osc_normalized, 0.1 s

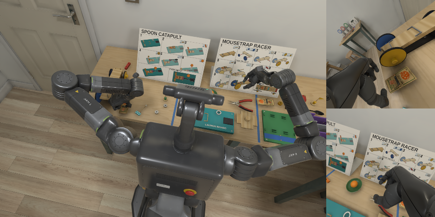R 518 -275 207, 0 41 -91, 100 0 0, 19, tips 15 23 124, 15 71 126, 6 43 74, -10 41 66, -22 40 59. L 328 358 69, 0 0 -100, 12 -99 0, 33, tips 15 -14 110, 15 -80 110, 6 -44 74, -10 -40 66, -22 -39 60. Base. Camera -266 21 1023, 55 9 -83, 20 -98 2

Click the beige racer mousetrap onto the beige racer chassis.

[0.000, 0.000, 0.000, 0.000, 0.000, 0.000, 0.61, 0.000, 0.000, 0.000, 0.000, 0.000, 0.000, 0.000, 0.000, 0.000, 0.000, 0.000, 0.000, 0.000, 0.000, 0.000, 0.032, -0.003, -0.056, 0.000, 0.000, 0.000, 0.31, 0.000, 0.000, 0.000, 0.000, 0.000, 0.000, 0.000, 0.000, 0.000, 0.000, 0.000, 0.000, 0.000, 0.000, 0.000, 0.000, 0.000, 0.000]
